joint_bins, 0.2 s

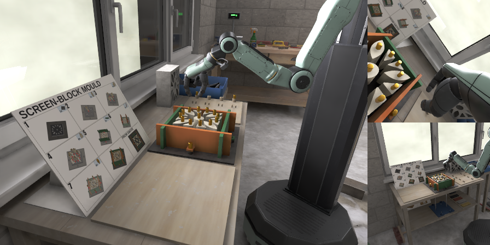R joints 37 13 109 -16 -85 0, 494 -378 149, -16 -18 -97, 70 -71 1, 13, tips 19 34 148, 21 79 150, 8 52 89, -13 49 79. Torso joints 663. Base. Camera 1216 416 466, -59 -71 -40, -77 63 2

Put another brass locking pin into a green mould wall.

157 127 128 148 133 111 28 128 128 128 128 128 128 128 128 128 128 128 128 128 128 128 128
